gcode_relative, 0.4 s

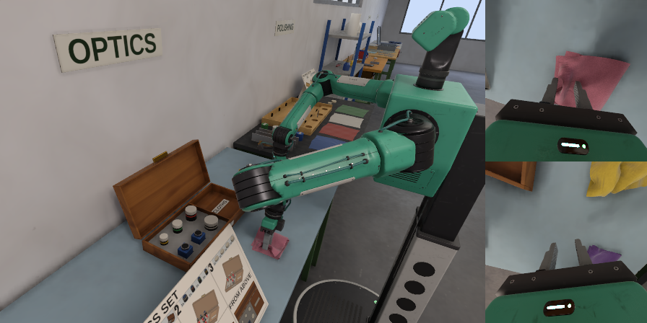R 515 -87 117, 1 0 -100, 50 -87 0, 36. L 409 244 25, -1 21 -98, 4 -98 -21, 33. Base. Camera 155 1039 829, 38 -79 -48, -88 -46 6

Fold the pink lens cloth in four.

T2 G91 G1 X-0.2 Y-5.1 Z23.0 A-5.5 B0.0 C-1.6 S22.3
